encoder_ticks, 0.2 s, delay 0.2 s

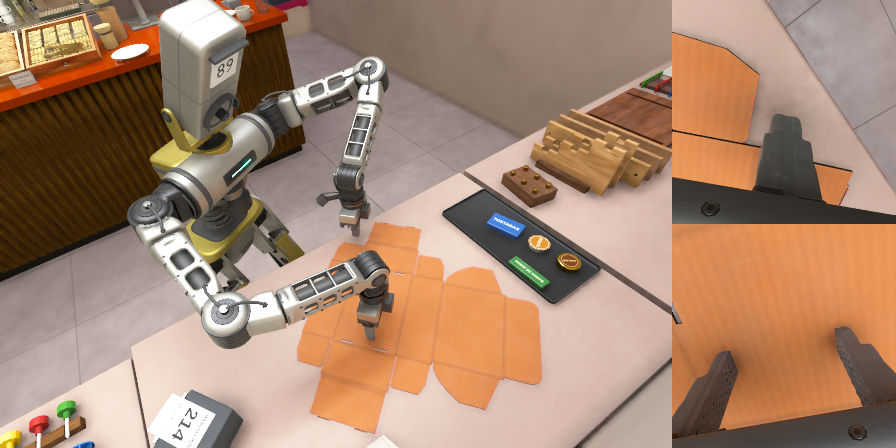R joints 78 23 -87 79 -101 86 -135, 504 -96 15, 0 0 -100, -19 98 0, 75. L joints 110 35 -127 125 -90 60 -85, 336 136 28, 0 0 -100, -19 98 0, 0. Torso joints 332. Base. Camera 717 -488 829, -41 56 -72, 87 48 -12
2934,2313,1056,2943,903,3024,510,75,3299,2449,598,3465,1021,2734,1077,0,332,0,0,2048

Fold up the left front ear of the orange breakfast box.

2925,2310,1052,2935,901,3016,505,73,3238,2431,629,3439,985,2747,1096,0,330,0,0,2048
